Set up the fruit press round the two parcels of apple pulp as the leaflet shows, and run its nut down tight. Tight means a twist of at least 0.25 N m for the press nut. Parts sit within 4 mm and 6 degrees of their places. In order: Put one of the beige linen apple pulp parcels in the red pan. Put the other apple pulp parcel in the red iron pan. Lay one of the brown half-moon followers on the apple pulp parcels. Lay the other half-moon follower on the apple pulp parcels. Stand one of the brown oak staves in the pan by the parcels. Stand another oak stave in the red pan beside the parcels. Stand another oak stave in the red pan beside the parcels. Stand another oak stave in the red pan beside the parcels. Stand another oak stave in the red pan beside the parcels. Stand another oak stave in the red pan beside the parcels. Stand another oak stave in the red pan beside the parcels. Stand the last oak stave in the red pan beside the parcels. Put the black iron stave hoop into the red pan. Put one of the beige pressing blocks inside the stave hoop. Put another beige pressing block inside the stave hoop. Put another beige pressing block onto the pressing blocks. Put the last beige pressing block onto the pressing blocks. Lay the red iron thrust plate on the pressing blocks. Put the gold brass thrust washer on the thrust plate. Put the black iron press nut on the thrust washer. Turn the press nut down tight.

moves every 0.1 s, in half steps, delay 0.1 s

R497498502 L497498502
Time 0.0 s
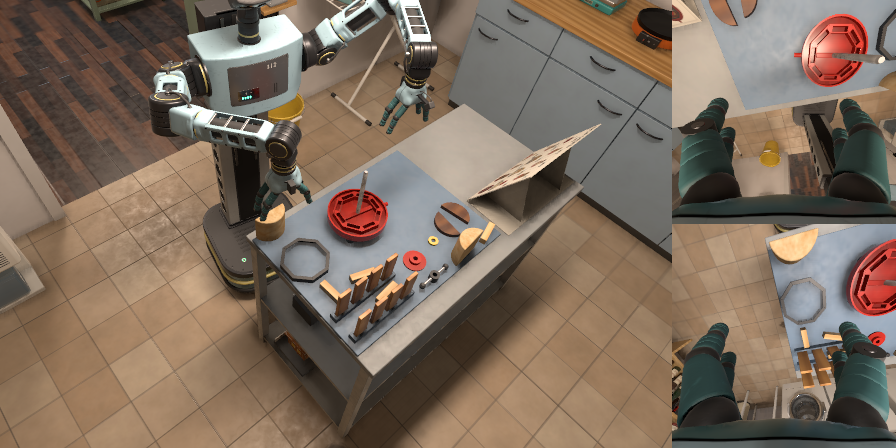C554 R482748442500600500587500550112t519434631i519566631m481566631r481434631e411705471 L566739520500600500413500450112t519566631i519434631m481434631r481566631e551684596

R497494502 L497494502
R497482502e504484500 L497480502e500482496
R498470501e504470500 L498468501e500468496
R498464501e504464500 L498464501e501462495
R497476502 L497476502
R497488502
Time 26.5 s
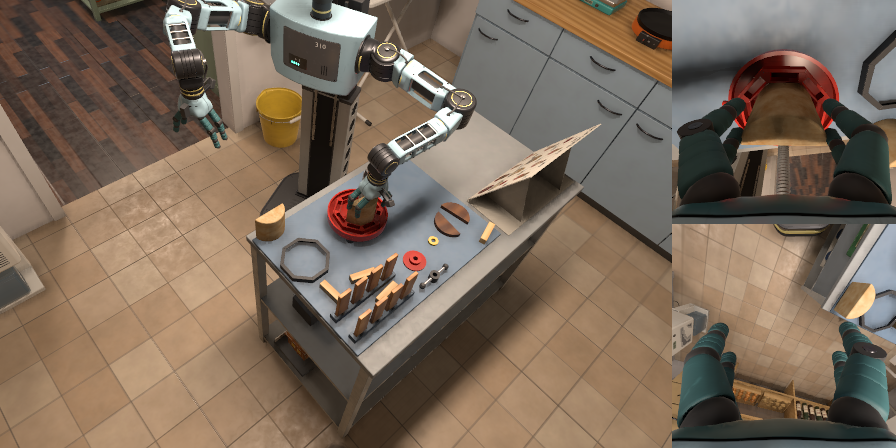C554 R420743497500600500592500460112t519434631i519566631m481566631r481434631e402699571 L545791480495599509414500449080t519548631i519452631m481446630r481555630e604729526

hold
L499500503
L499500503500500500500
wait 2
Lt500509500i500491500m500542499r500458499
Lt500518499i500479498m500529506r500471506
Lt500522497i500477496m500522507r500477507
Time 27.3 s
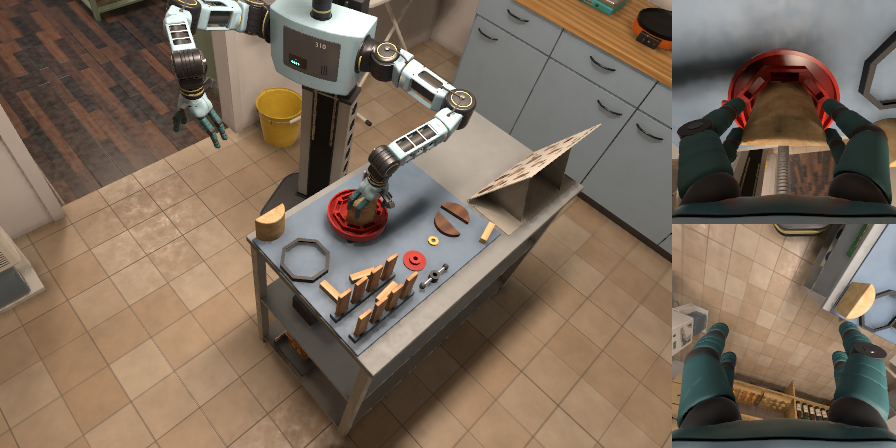C554 R420743497500600500592500460112t519434631i519566631m481566631r481434631e402699571 L545792480494599510414500449083t519550631i519451631m481445631r481555630e604730526

Lt500516496m500519506r500480506
L499504503i500492497m500516505r500483505
Lm500514504r500486504
Lm500511503r500489504
Lm500508502r500492502
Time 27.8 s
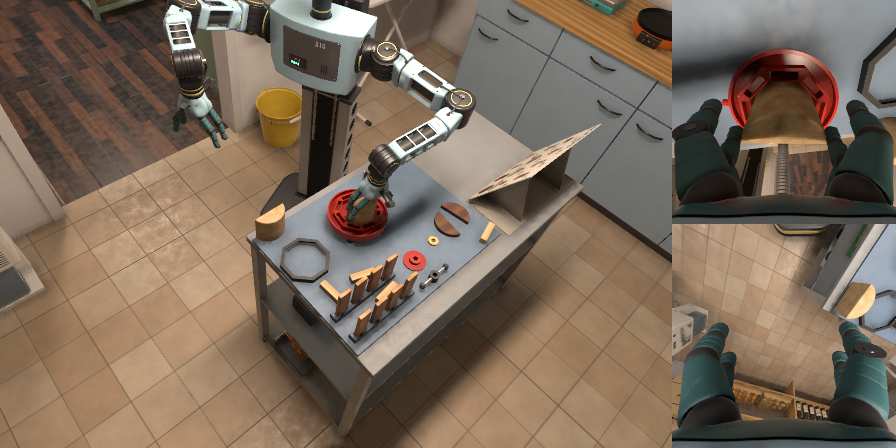C554 R420743497500600500592500460112t519434631i519566631m481566631r481434631e402699571 L544791480494599510414500449112t519572628i519428628m481442634r481557634e604729526

Lm500506501r500494501
Lm500503500r500496500
L499504503m500501499r500499499
Lm500498498r500501499
L499496503m500496498r500504498
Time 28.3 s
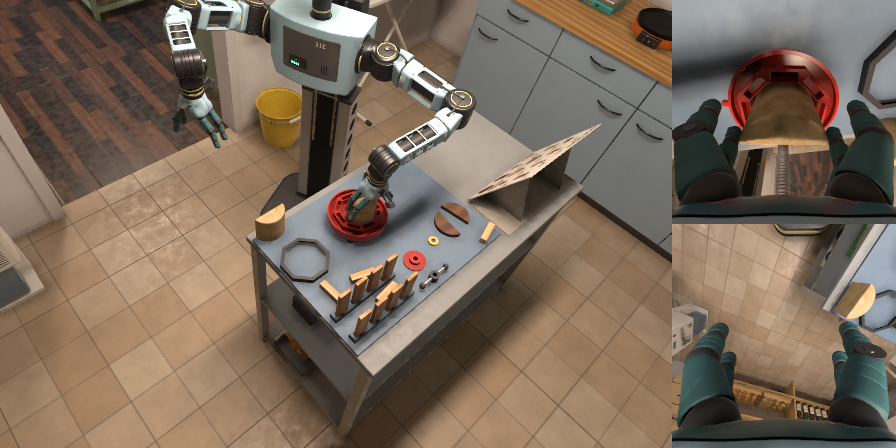C554 R420743497500600500592500460112t519434631i519566631m481566631r481434631e402699571 L544791480494599510414500449112t519572627i519428628m481440633r481560633e604730526

L502480499m500494498r500506498
L497464490m500492497r500508497
L470458468500498500500m500491496r500509496
L435464447501496502500
L403476431503492501500r500505498
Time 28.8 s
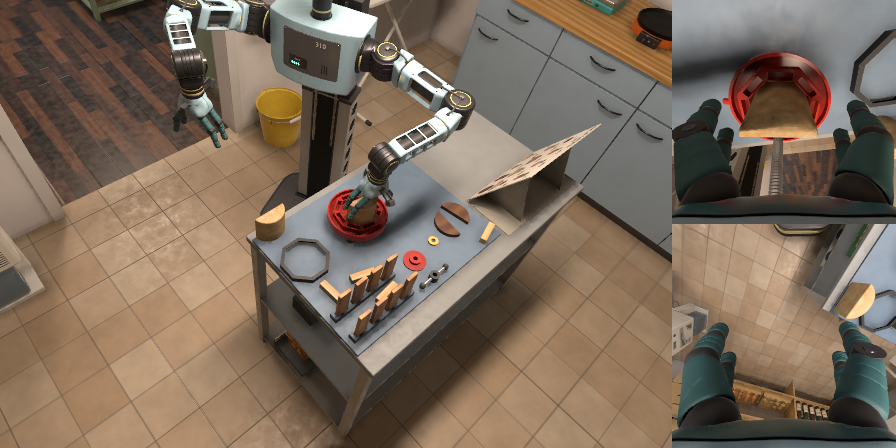C554 R420743497500600500592500460112t519434631i519566631m481566631r481434631e402699571 L542786477494599510414500449112t519572627i519428628m481431629r481568629e603729525

L384486421503492501500m500498499e388506417
L374490420501490502500
L372492421499490503500
L368492426499488503500
L365492437499486503500
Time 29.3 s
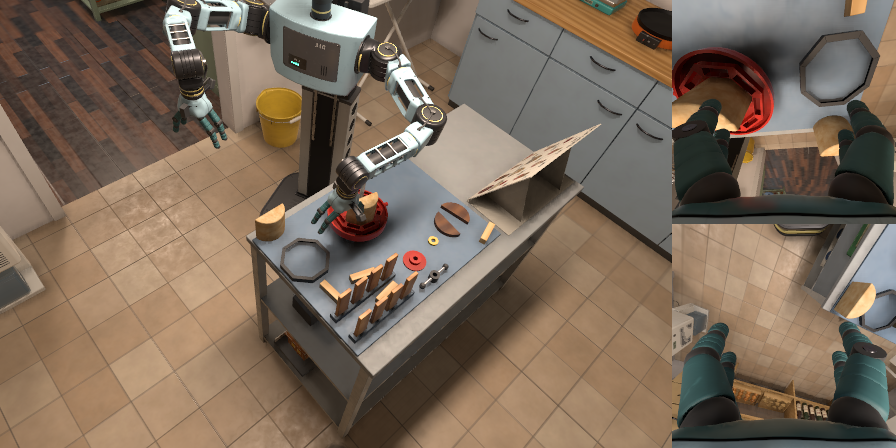C554 R420743497500600500592500460112t519434631i519566631m481566631r481434631e402699571 L518784460492599513418501443112t519572627i519428628m481428628r481572628e580731509

L358492461499486503500
L357490492499488503500
L362490533499488503500
L371494564499490503500
L385510584500490504500
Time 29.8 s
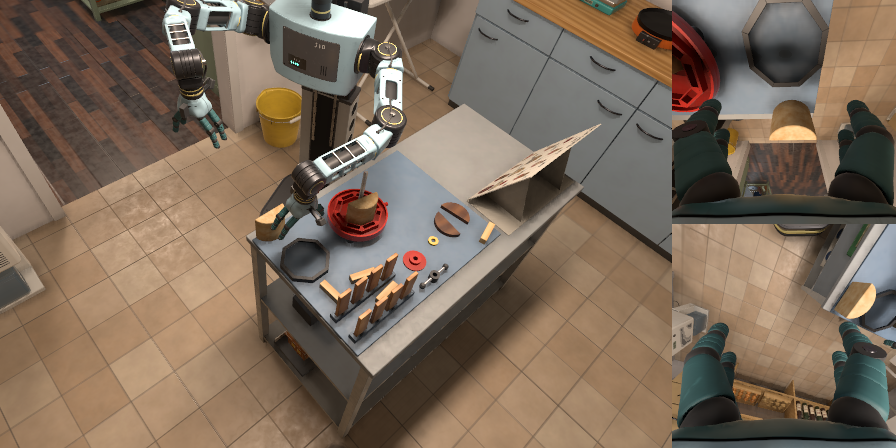C554 R420743497500600500592500460112t519434631i519566631m481566631r481434631e401699571 L489782456490598514423501436112t519572627i519428628m481428628r481572628e551730503

L405530584
L438550561501494502500
L467558535
L489544513501498502500
hold
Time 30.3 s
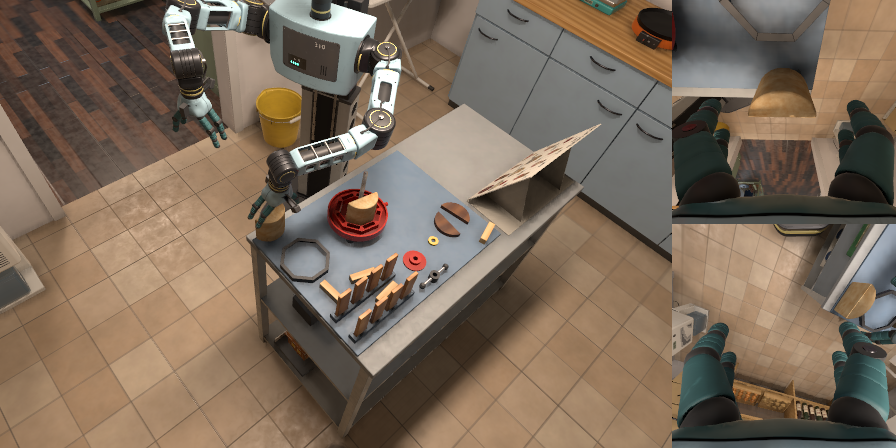C554 R420743497500600500592500460112t519434631i519566631m481566631r481434631e401699571 L473790469488598514426501433112t519572627i519428628m481428628r481572628e544734504

hold
hold
hold
hold
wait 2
L504498502
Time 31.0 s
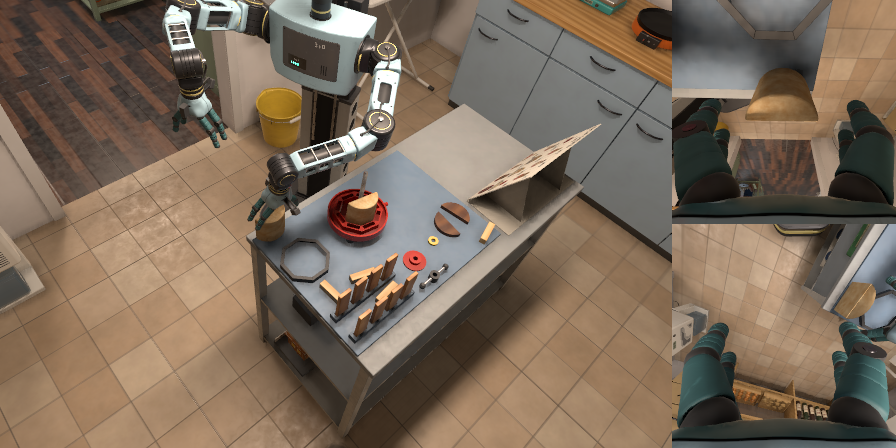C554 R420743497500600500592500460112t519434631i519566631m481566631r481434631e401699571 L473792469487598514426500433112t519572627i519428628m481428628r481572628e544735504

hold
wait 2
L501516502500502500500
L501532502500506500500
L500544504
L500544504
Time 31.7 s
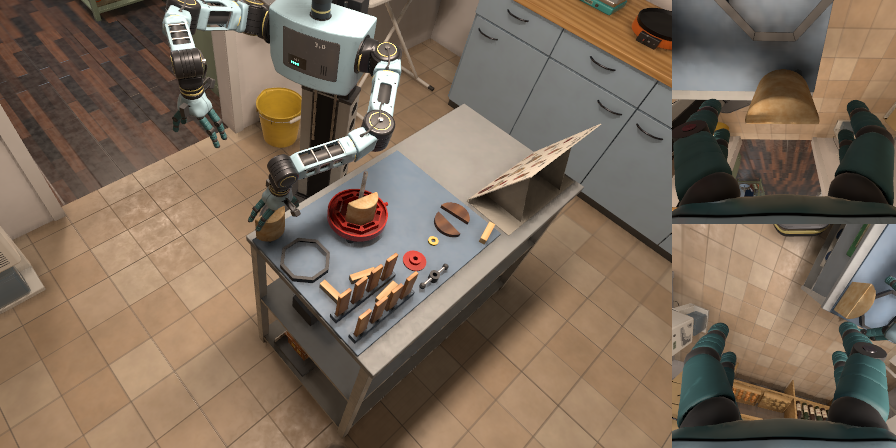C554 R420743497500600500592500460112t519434631i519566631m481566631r481434631e401699571 L473794469487598514425500433112t519572627i519428628m481428628r481572628e544736504

L502536503498502501500
L504530502
hold
L501508502
hold
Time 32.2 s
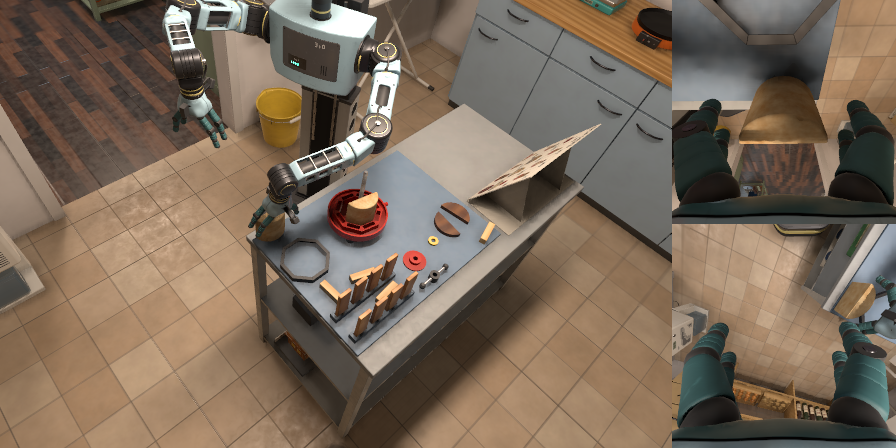C554 R420743497500600500592500460112t519434631i519566631m481566631r481434631e401699571 L473802469487598514424500435112t519572627i519428628m481428628r481572628e543740505

hold
hold
Lt500495503i500505503m500504503r500492503
Lt500489503i500511503m500511503r500486503
Lt500489503i500511503m500511503
Lt500490501i500510501m500511501r500488501
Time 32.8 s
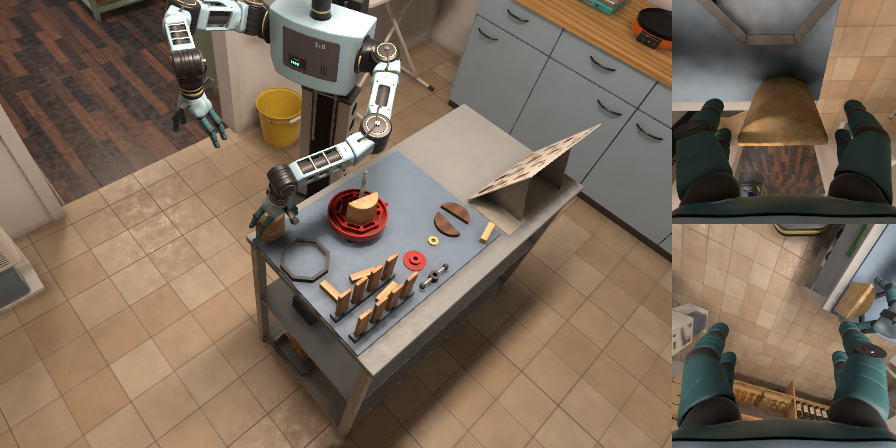C554 R420743497500600500592500460112t519434631i519566631m481566631r481434631e401699571 L473802469487598514424500435112t519568630i519432629m481432630r481566630e543740505

Lt500487500i500514500m500513500r500487500
Lt500488500i500513500m500502500r500493500
Lt500494502i500510503m500512504r500488503
Lt500487503i500524503m500531504r500470503
Lt500475501i500541498m500551499r500451497
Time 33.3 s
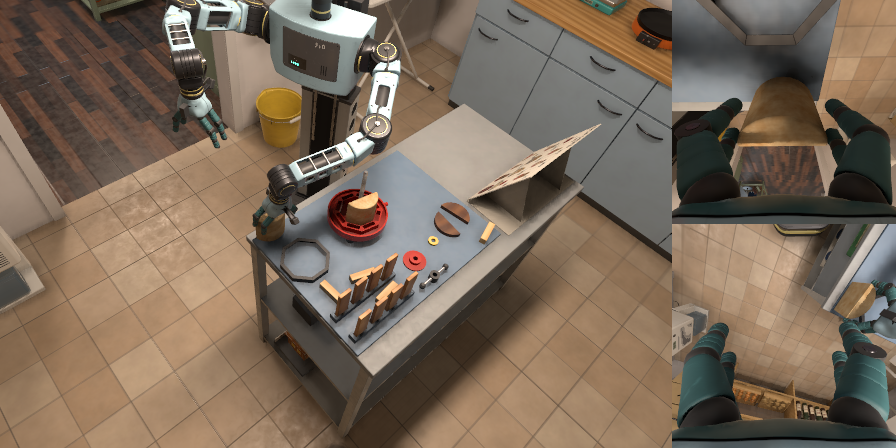C554 R420743497500600500592500460112t519434631i519566631m481566631r481434631e401699571 L473802469487598514424500435084t519550631i519450631m481440630r481557630e543740505

Lt500472498i500544493m500556495r500446493
Lm500555494
Lt500519498i500471497m500509498r500492499
Lt500528499i500465496m500509498r500490499
Lt500528498i500462494m500511498r500488499
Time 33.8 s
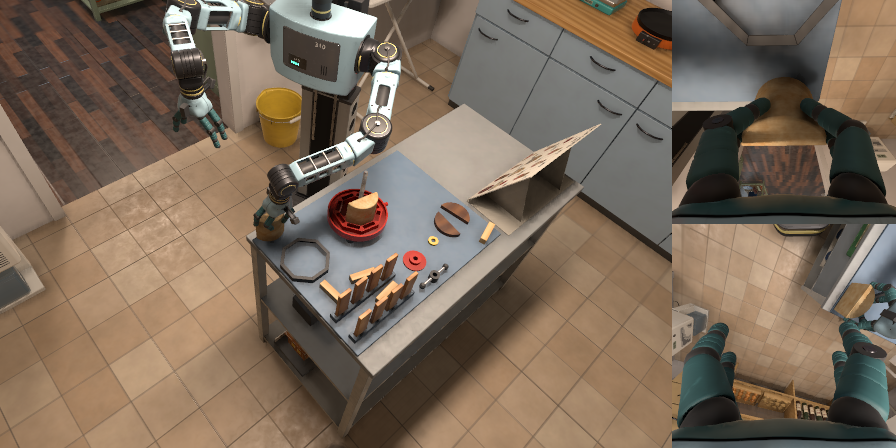C554 R420743497500600500592500460112t519434631i519566631m481566631r481434631e401699571 L473802469488598514424500435034t519527632i519476633m481445632r481556631e543740505

Lt500509499i500484497m500514499r500486500
Lt500499500i500501500m500516500r500484500
Li500507502m500518501r500483501
Lm500520501r500481501
Li500504501m500521501r500480501
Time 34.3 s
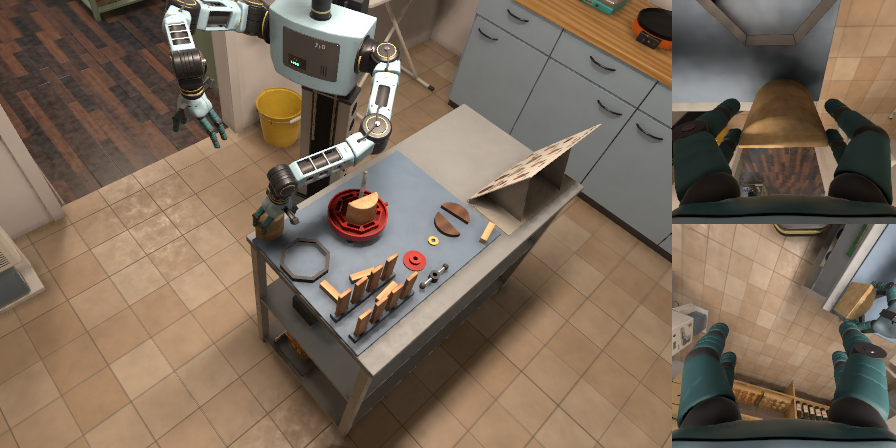C554 R420743497500600500592500460112t519434631i519566631m481566631r481434631e401699571 L473802469488598514424500435085t519549631i519448630m481443628r481556629e543740505

Lt500499500m500523502r500478502
Lm500525502r500476502
Lm500526502r500475502
L502498503m500528502r500473502
L501500502m500529501r500472501
Lm500531501r500470501
Lm500532501r500469501
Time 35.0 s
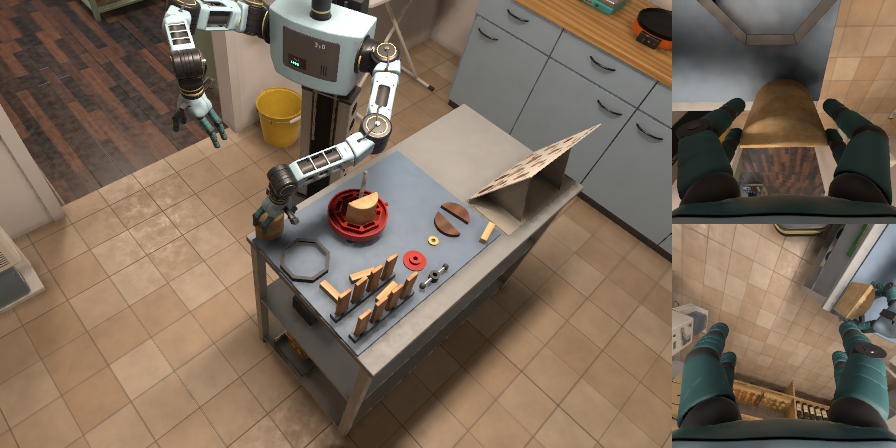C554 R420743497500600500592500460112t519434631i519566631m481566631r481434631e401699571 L473802469487598514424500435080t519548631i519452631m481444629r481556629e543740505

L503502501m500533501r500468501
Lm500535500r500466500
Lm500536500r500465500
Lm500538499r500464499
Lm500539499r500463499
Lm500541499r500461499
Lm500542498r500460498
L504490502499504498500m500543498r500459498
L504468502499510498500m500544497r500458497
L511444507500530500500m500545496r500456497
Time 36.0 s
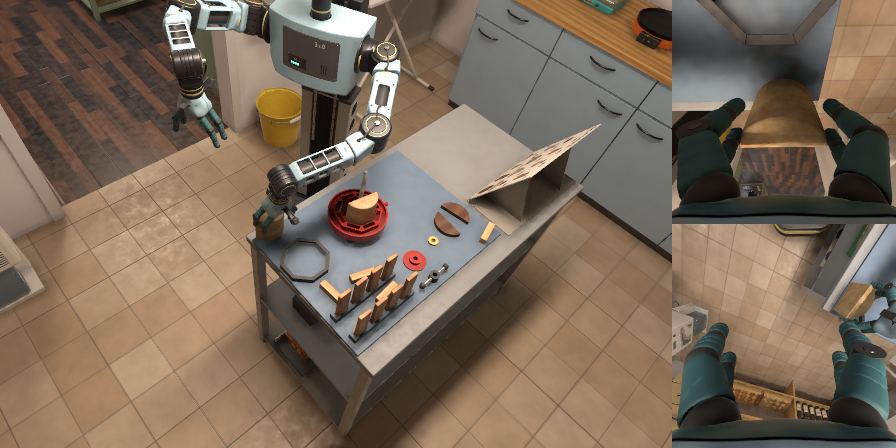C554 R420743497500600500592500460112t519434631i519566631m481566631r481434631e402699571 L473802469488598514424500435080t519548631i519452631m481445630r481555630e543740505

L526422517500556500500m500546495r500455496
L546426529500580500500m500547495r500454496
L560440537500594500500m500548494r500452495
L567460540502600499500m500549494r500451494
L568472539502600499500
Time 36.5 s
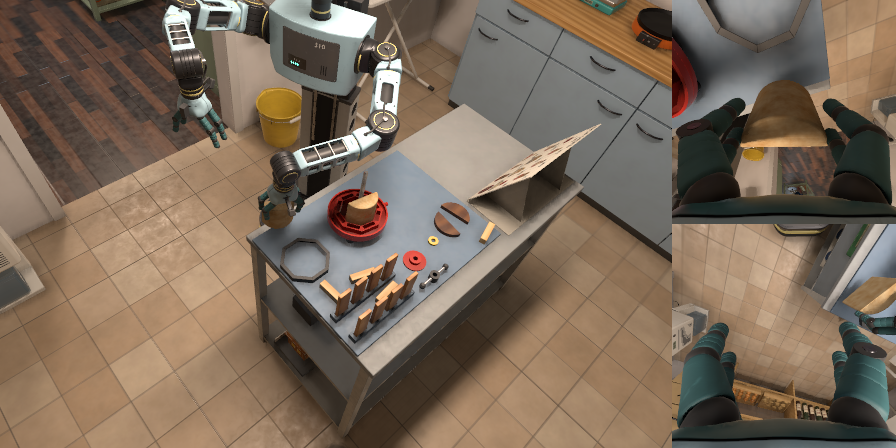C554 R420743497500600500592500460112t519434631i519566631m481566631r481434631e401699571 L479790473494598517404500471080t519548631i519452631m481446630r481555630e548734503

L566478538502602499500
L562480536502602499500
L560478537502602499500
L558478536502600499500
L558480536502600499500
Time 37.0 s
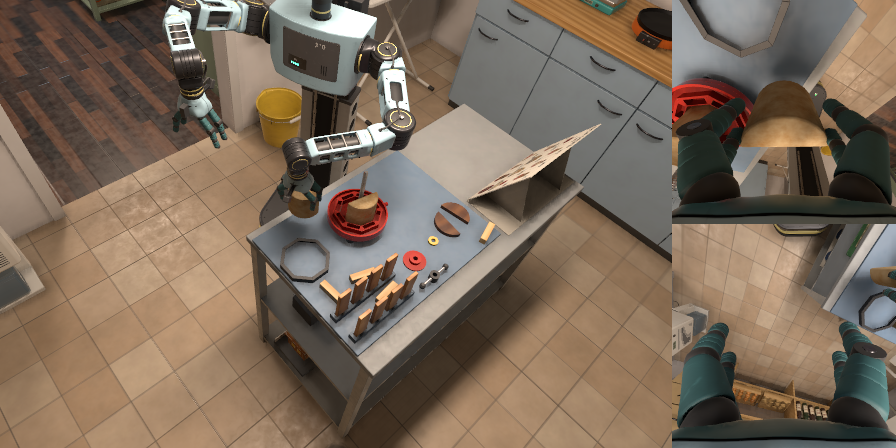C554 R420743497500600500592500460112t519434631i519566631m481566631r481434631e401699571 L493785480508598516410500543080t519548631i519452631m481446630r481555630e559732503

L558480536501600497500
L558482536502602496500
L558480536501602497500
L558480536503602498500
L559480535502600499500
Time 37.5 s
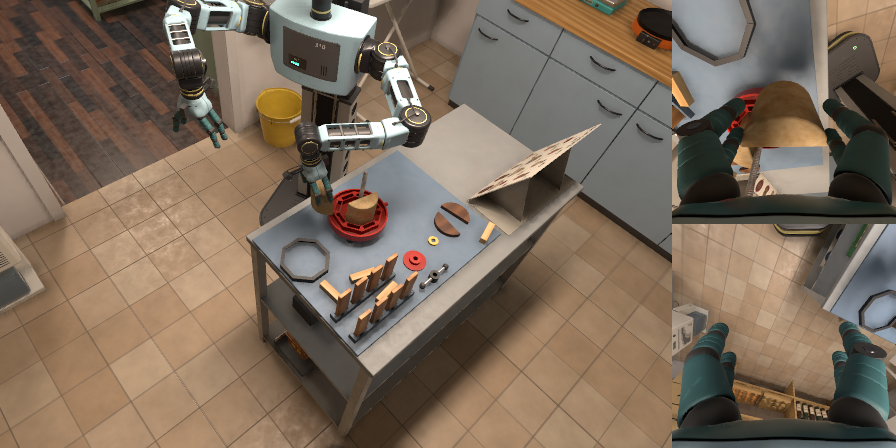C554 R420743497500600500592500460112t519434631i519566631m481566631r481434631e401699571 L505782487517598506462501593080t519548631i519452631m481446630r481555630e570730505

L560480537502600499500
L564480539501600497500e567484529
L567478540501600497500e574484536
L570476543501602497500e581482546
L574486541502600499500
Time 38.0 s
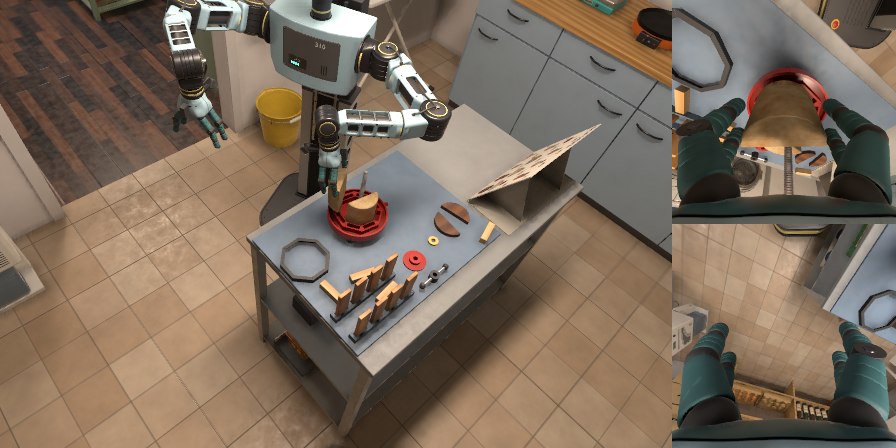C554 R420743497500600500592500460112t519434631i519566631m481566631r481434631e401699571 L519778493517598492534501594080t519548631i519452631m481446630r481555630e585727511

L579506533502600499500
L570530522501582497500
L548550507501554497500
L522548499501526497500
L505530497
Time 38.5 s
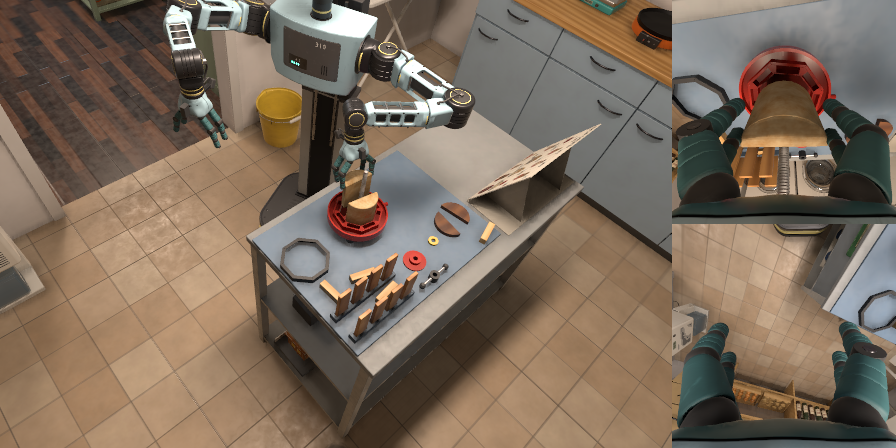C554 R420743497500600500592500460112t519434631i519566631m481566631r481434631e402699571 L533781499509598483584501554080t519548631i519452631m481446630r481555630e602727524

L500510500
hold
hold
hold
hold
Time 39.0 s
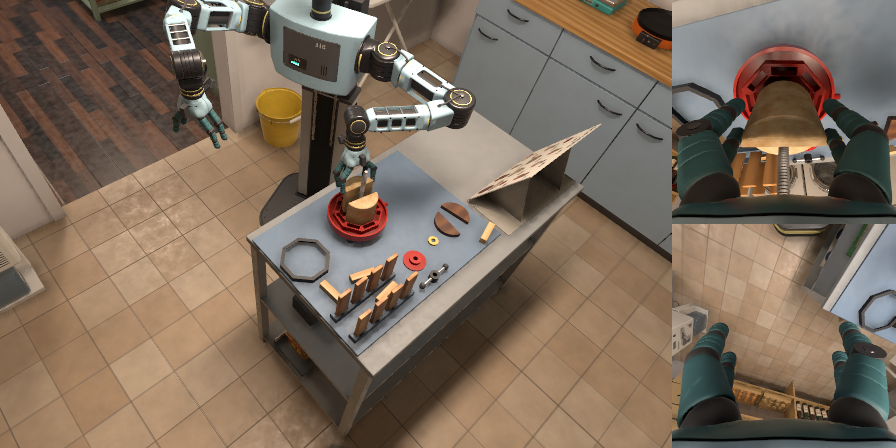C554 R420743497500600500592500460112t519434631i519566631m481566631r481434631e402699571 L534785498509598484586500551080t519548631i519452631m481446630r481555630e603728525

hold
hold
L498492501500500500500
L500486500503502501500
L500482500
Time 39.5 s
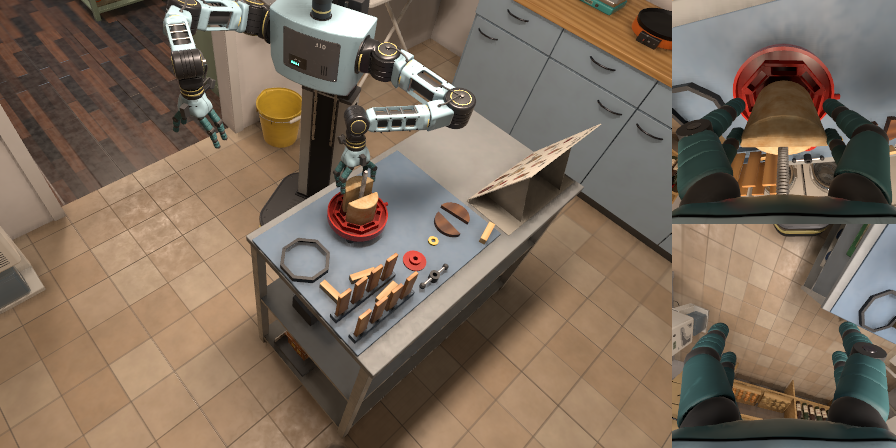C554 R420743497500600500592500460112t519434631i519566631m481566631r481434631e402699571 L534785498510598484586500551080t519548631i519452631m481446630r481555630e603728525

L500482500504500502500
L500482500504500502500
L500488500
L500498500
L500506500503502501500
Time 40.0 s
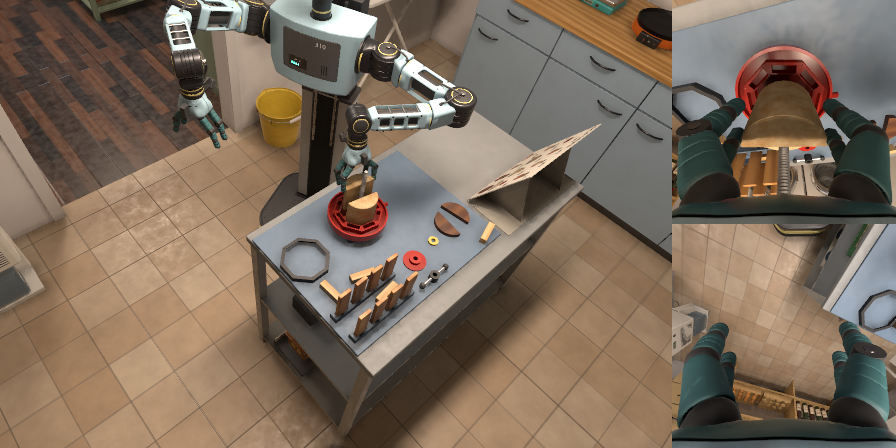C554 R420743497500600500592500460112t519434631i519566631m481566631r481434631e402699571 L534782497508599487586500550080t519548631i519452631m481446630r481555630e604727525

L500510500504502502500
L500512500
L500512500
L501510502501500502500
L501508502
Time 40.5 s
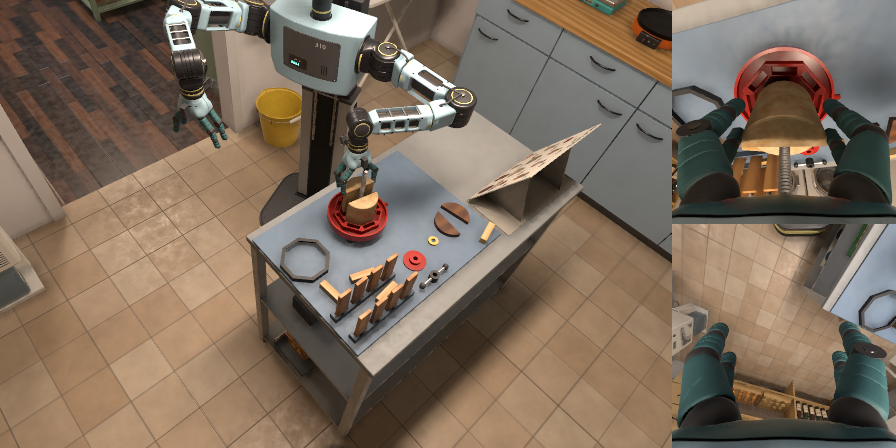C554 R420743497500600500592500460112t519434631i519566631m481566631r481434631e402699571 L534785497507599489587500550080t519548631i519452631m481446630r481555630e604727526

L501508502
L499508503
L499506503503500501500
L499504503509500504500
L498504501510500506500
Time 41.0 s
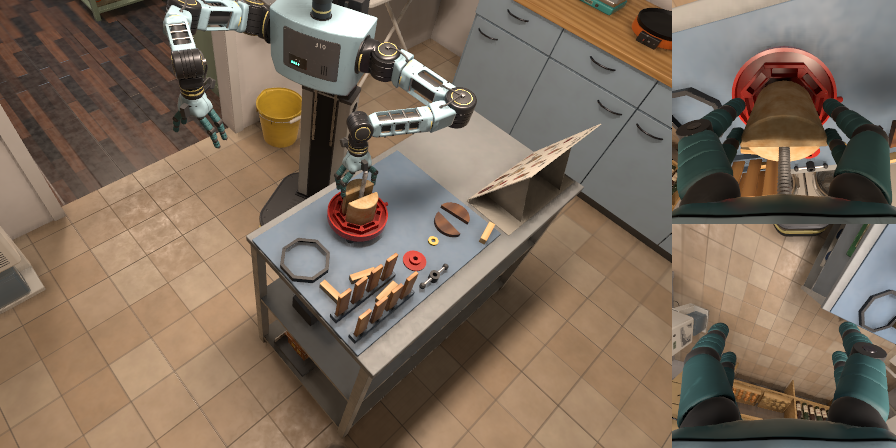C554 R420743497500600500592500460112t519434631i519566631m481566631r481434631e402699571 L535788497506599490587500550080t519548631i519452631m481446630r481555630e604728526

L499504503507500505500
L499506503
L499508503
L499510503497500499500
L499512503494500497500
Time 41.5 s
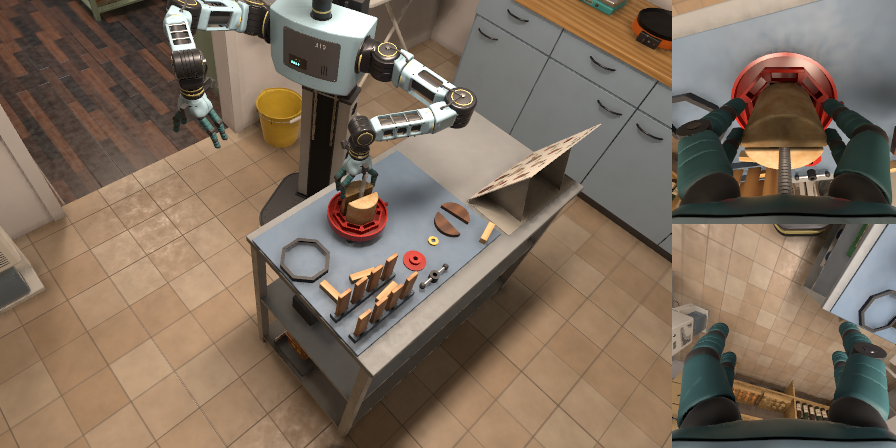C554 R420743497500600500592500460112t519434631i519566631m481566631r481434631e402699571 L535790497503600495587500550080t519548631i519452631m481446630r481555630e604728526

L499510505
L499508505494500497500
L499504503
hold
hold
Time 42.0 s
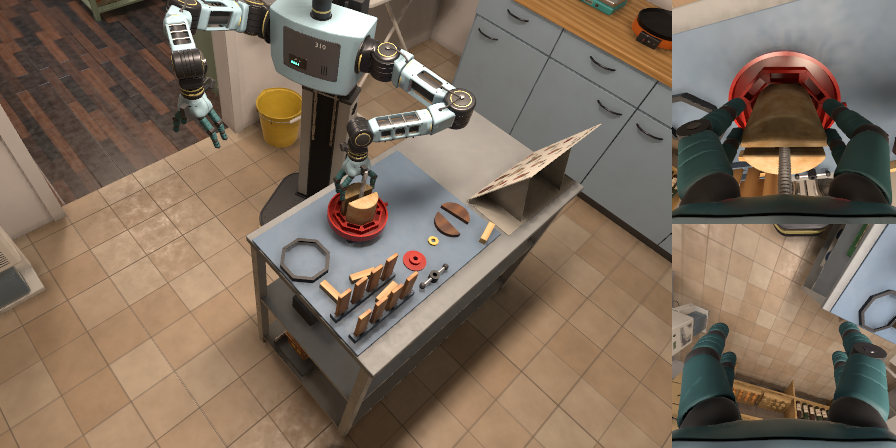C554 R420743497500600500592500460112t519434631i519566631m481566631r481434631e402699571 L534792497505599491587500550080t519548631i519452631m481446630r481555630e604729526

L499500503
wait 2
Lt500508500i500492500m500542499r500457499
Lt500519499i500480499m500529506r500470506
Lt500522497i500477497m500521507r500478507
Lm500518506r500480506
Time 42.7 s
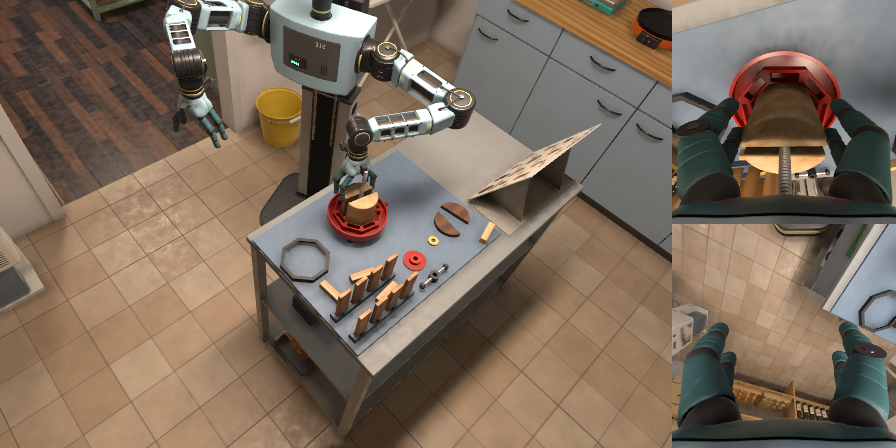C554 R420743497500600500592500460112t519434631i519566631m481566631r481434631e402699571 L534792497505599490587500550104t519561631i519440631m481445633r481556632e604729526

Lm500516504r500483505
Lm500513503r500486504
Lm500510502r500488503
Lm500507502r500491503
Lm500504501r500494502
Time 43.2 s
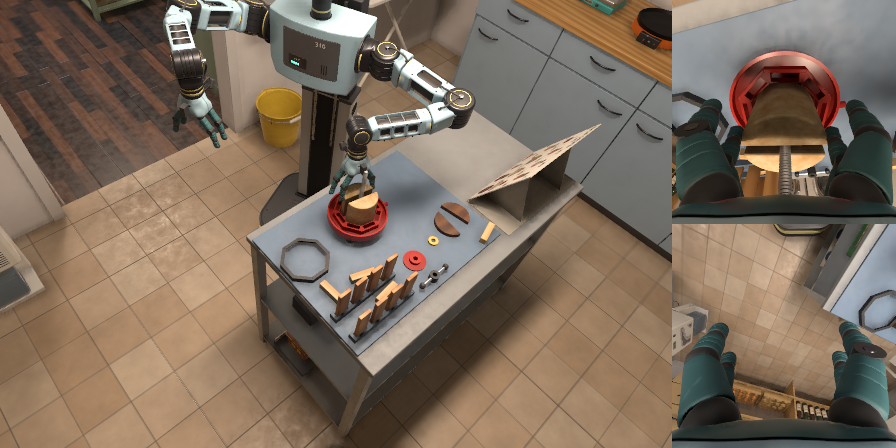C554 R420743497500600500592500460112t519434631i519566631m481566631r481434631e402700571 L534791497506599490587500550112t519571628i519428628m481443634r481559634e604729526

Lm500501500r500496501
Lm500499499r500498500
Lm500497499r500501499
Lm500495498r500503498
Lm500493497r500505497
Lm500491496r500506497
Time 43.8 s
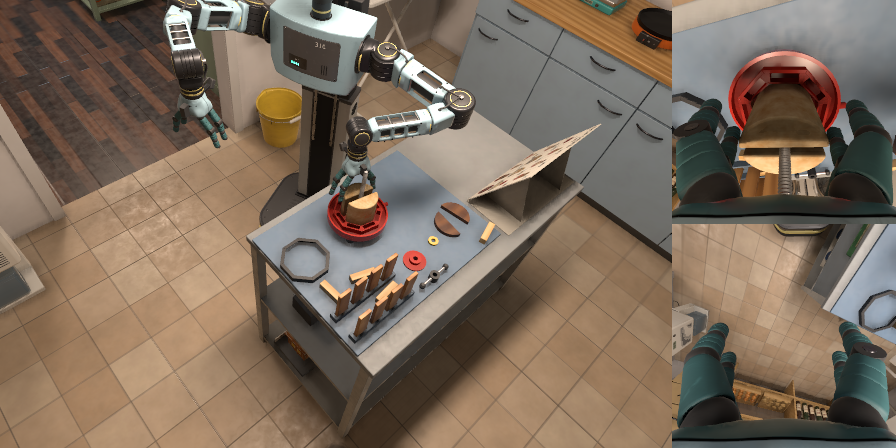C554 R420743497500600500592500460112t519434631i519566631m481566631r481434631e402700571 L534792497505599491587500550112t519571628i519428628m481439633r481561633e604729526

Lm500492496r500508496
Lm500494497r500508497
hold
hold
hold
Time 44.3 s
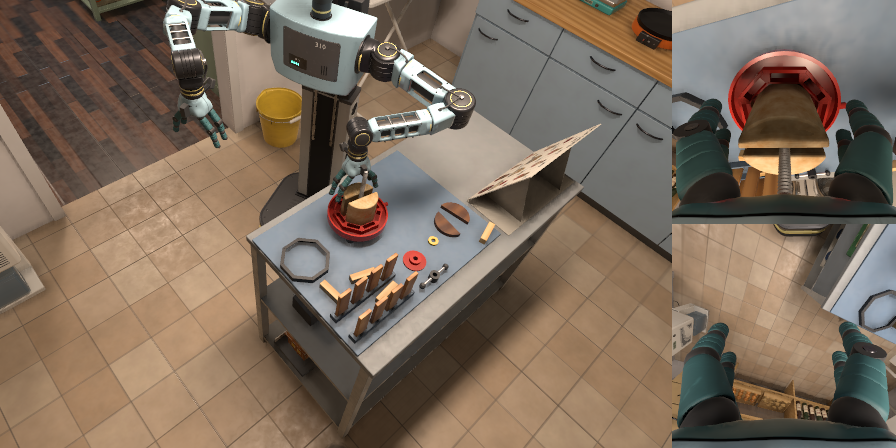C554 R420743497500600500592500460112t519434631i519566631m481566631r481434631e402699571 L534792497505599491587500550112t519571628i519428628m481429628r481571628e604729526

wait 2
L499498503
L499496503
L499492503
L497478506
L494456510500496500500
L489422520500490500500
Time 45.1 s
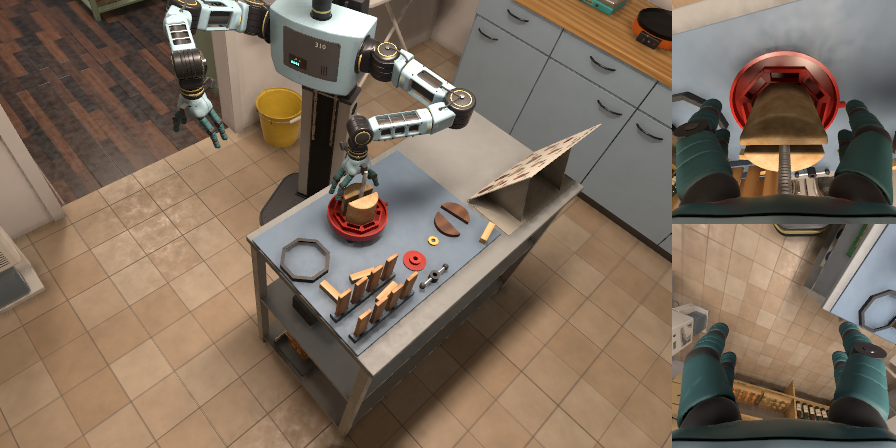C554 R420743497500600500592500460112t519434631i519566631m481566631r481434631e402699571 L534790497505599491587500550112t519571628i519428628m481429628r481572628e604729526

L484392525500482500500
L483370531502472499500
L486360531502466499500e478464478
L501358530502460499500e485460486
L525370523502456499500
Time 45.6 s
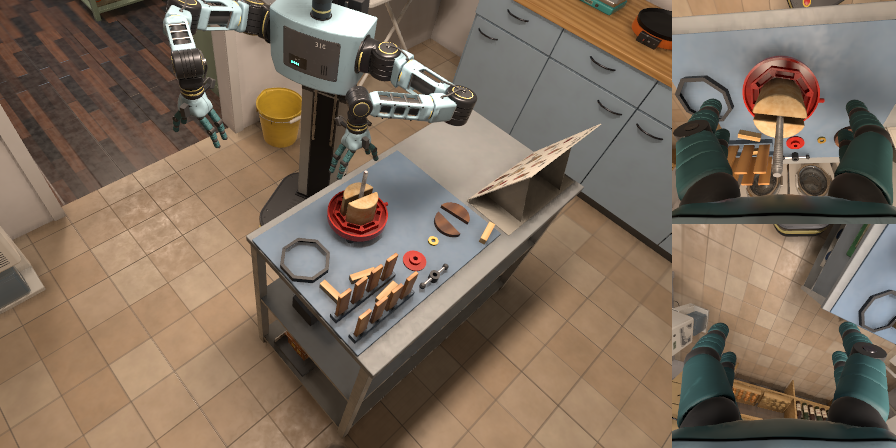C554 R420743497500600500592500460112t519434631i519566631m481566631r481434631e402699571 L532766502506599492577501564112t519571628i519428628m481428628r481572628e602724524

L570414506502452499500
L610460490503450501500
L637502477503446501500
L645524472500444500500
L646534470502442499500
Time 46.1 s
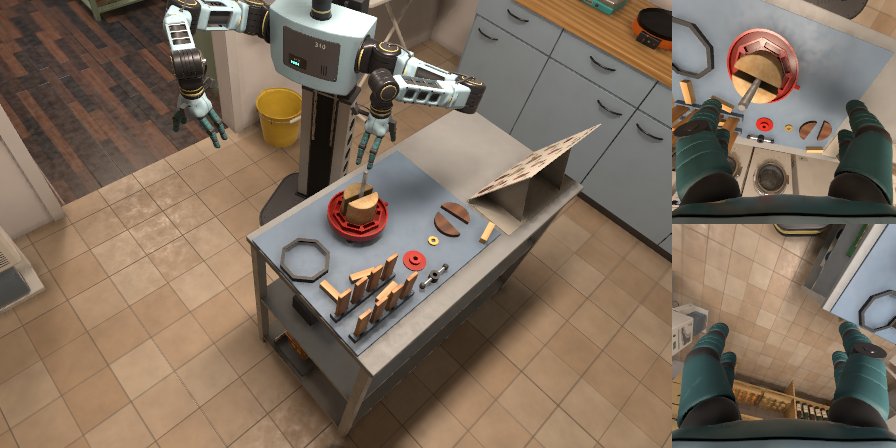C554 R420743497500600500592500460112t519434631i519566631m481566631r481434631e402699571 L550754501507600495550500587112t519571628i519428628m481428628r481572628e610721533

L644536471501442497500
L644536471499442498500e531512583
L646536470499442498500e525512571
L646536470499442498500e517510562
L647538471499442498500e511504544
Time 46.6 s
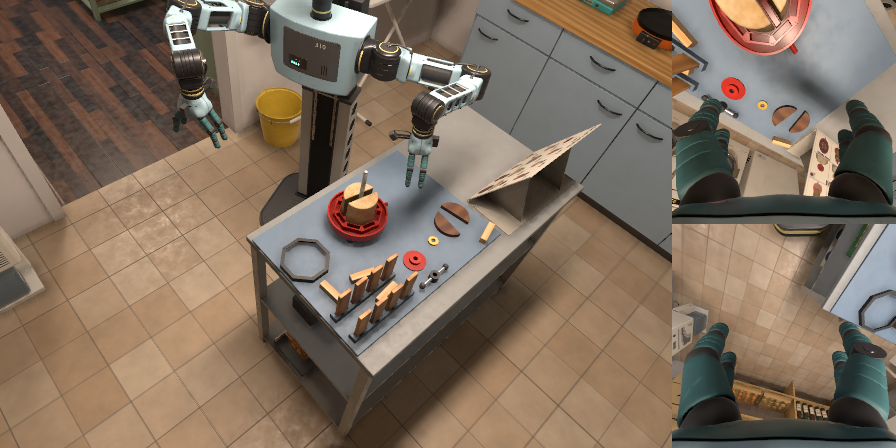C554 R420743497500600500592500460112t519434631i519566631m481566631r481434631e402700571 L580761494507600499510500599112t519571628i519428628m481428628r481572628e619724553

L644542471499444498500e506500535
L638552472499446498500e506500522
L620576475499448498500e504500511
L594604483498450497500e502502503
L560628491496454498500e501502497
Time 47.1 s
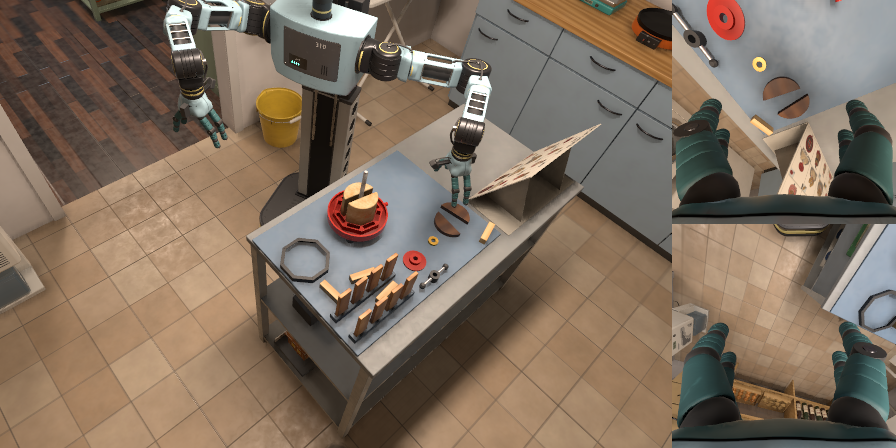C554 R420743497500600500592500460112t519434631i519566631m481566631r481434631e402700571 L608773487506600503471499596112t519571628i519428628m481428628r481572628e620725560

L531642498496458498500e500504491
Re502504496 L513646502497464499500e496506481
L505642504497470499500
L502620503497480499500
L500592504497488499500
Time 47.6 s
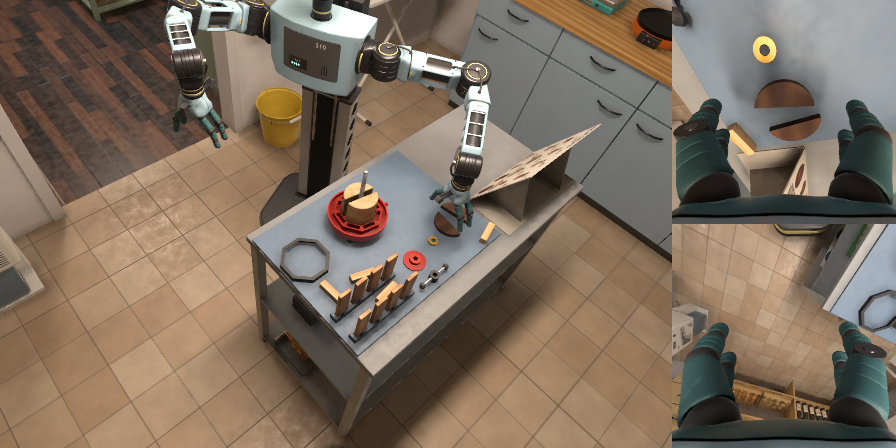C554 R420743497500600500592500460112t519434631i519566631m481566631r481434631e402700571 L613803486506600505446499584112t519571628i519428628m481428628r481572628e620726557

L500554504
hold
hold
hold
hold
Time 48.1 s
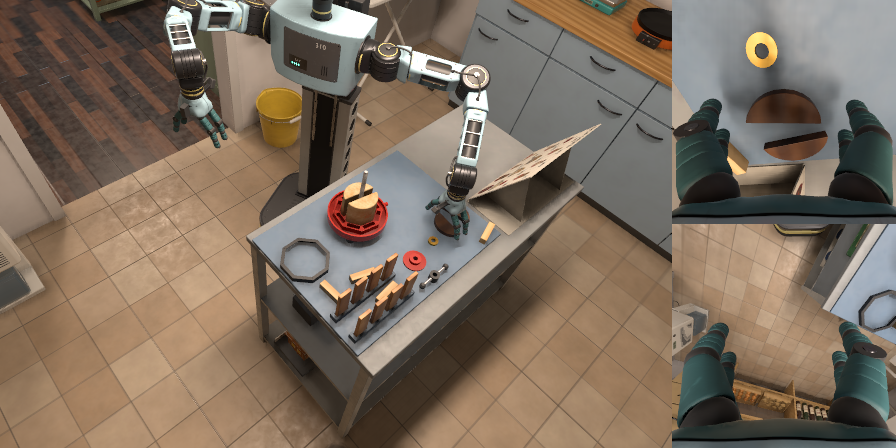C554 R420743497500600500592500460112t519434631i519566631m481566631r481434631e402700571 L614812486506600504443500582112t519571628i519428628m481428628r481572628e619726554

hold
hold
hold
L497498502
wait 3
L499502503
L499520503
L502538503
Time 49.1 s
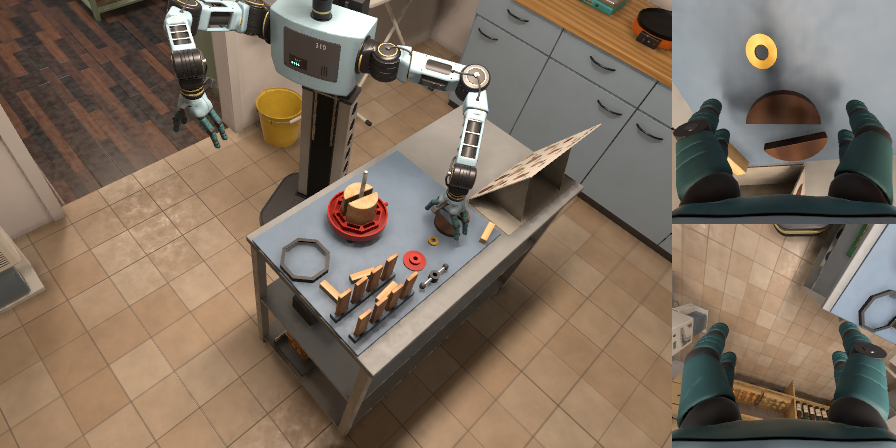C554 R420743497500600500592500460112t519434631i519566631m481566631r481434631e402700571 L613812486506600504443500582112t519571628i519428628m481428628r481572628e619726554

L502546503
L501540502
L499526503
hold
hold
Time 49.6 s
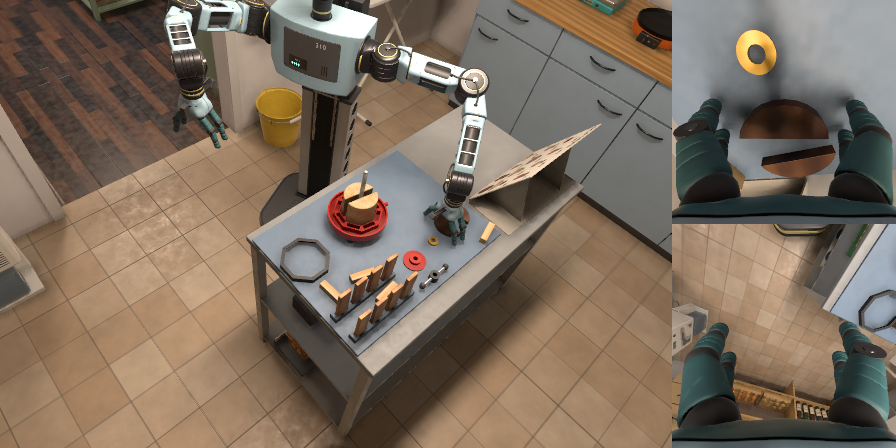C554 R420743497500600500592500460112t519434631i519566631m481566631r481434631e402700571 L614820486506600504443500582112t519571628i519428628m481428628r481572628e618727550

hold
Lm500506504r500495503
Lm500510504r500492503
Lm500518506r500482506
Lm500518506r500482506
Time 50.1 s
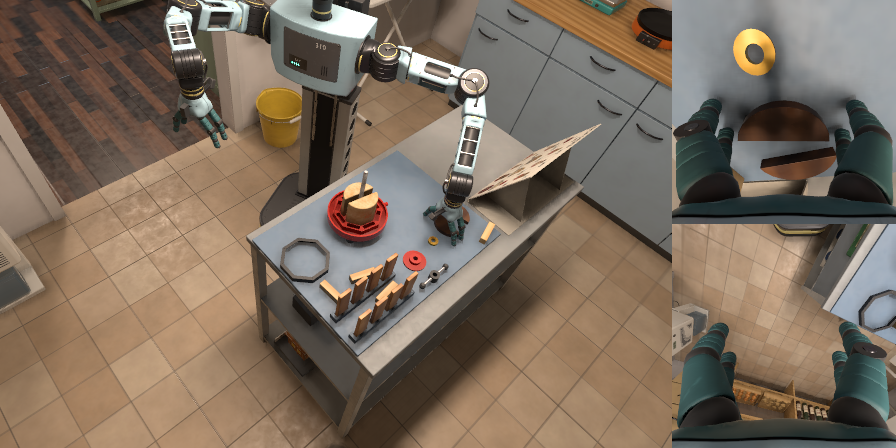C554 R420743497500600500592500460112t519434631i519566631m481566631r481434631e402700571 L614821486506600504443500582112t519571628i519428628m481434631r481567630e618727550

Lm500518504r500482504
Lm500518504r500482504
Lr500482504
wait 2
L499478503500498500500
L498452501500492500500
L496414500500480500500
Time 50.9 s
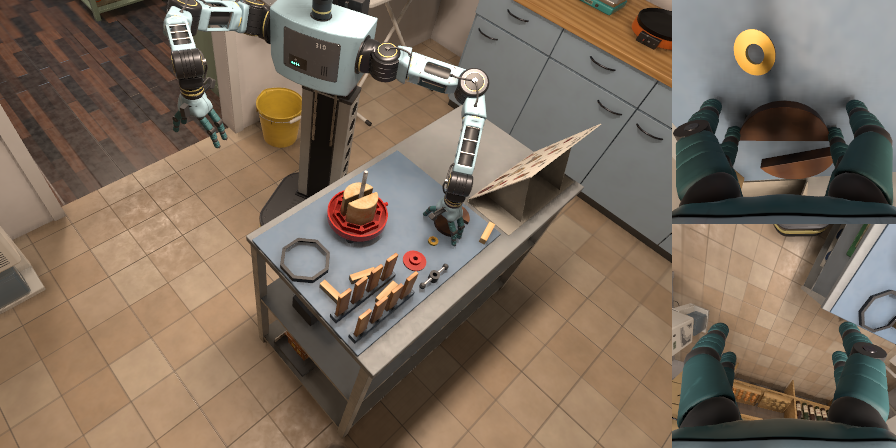C554 R420743497500600500592500460112t519434631i519566631m481566631r481434631e402700571 L614820486506600504443500582112t519571628i519428628m481440633r481561633e618727550

Re501500497 L488388500500466500500e508498534
L466374497500450500500
L438378492500438500500
L406400485502428499500
L382422480502422499500
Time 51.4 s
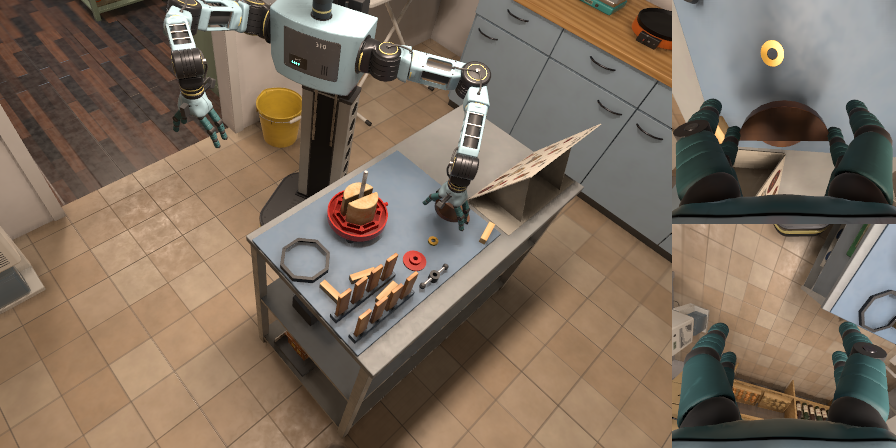C554 R420743497500600500592500460112t519434631i519566631m481566631r481434631e401700571 L609799485504600505424500565112t519571628i519428628m481440633r481560633e620726556

L367440477502418499500
L361448478500416500500
L359452479501416502500
L359452479501418502500
L359452479501422502500
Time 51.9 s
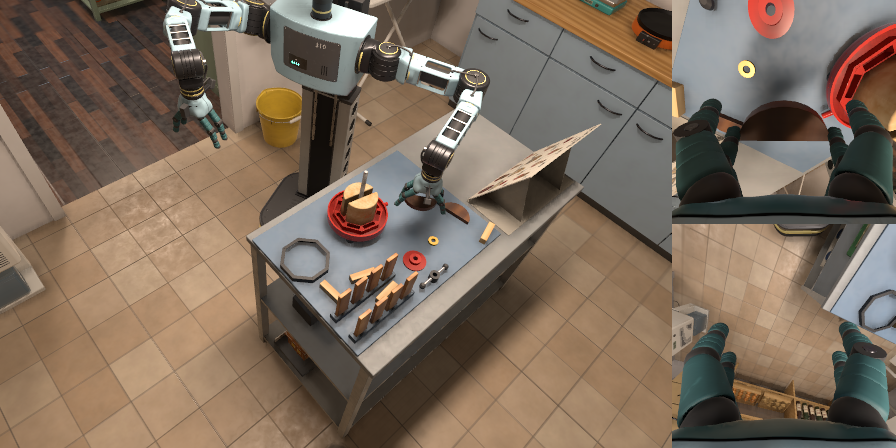C554 R420743497500600500592500460112t519434631i519566631m481566631r481434631e401700571 L582785481502600507401501511112t519571628i519428628m481440633r481560633e616725545

L359456479498426501500
L360470485498434501500
Re502502496 L368486495498442501500e449492430
L399514512501458502500
L435532523501474502500
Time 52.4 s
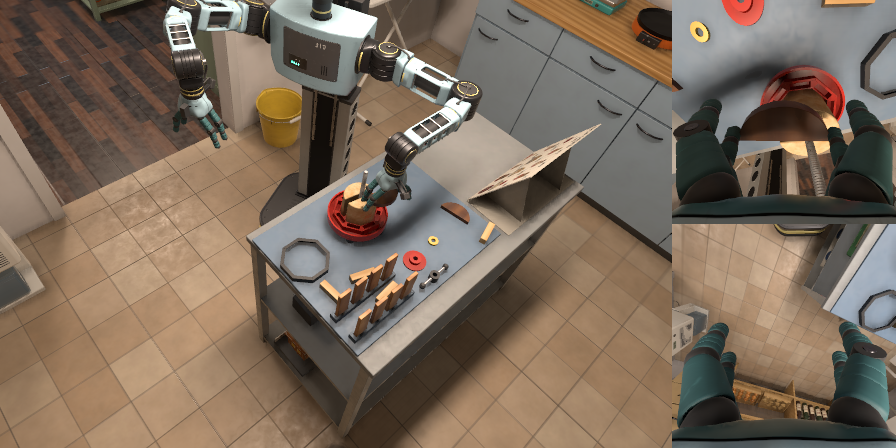C554 R420743497500600500592500460112t519434631i519566631m481566631r481434631e401700571 L553778476498600506408501460112t519571628i519428628m481440633r481560633e607725529

L469532522
L489518513498496501500
L497504506498498501500
L499500503
hold
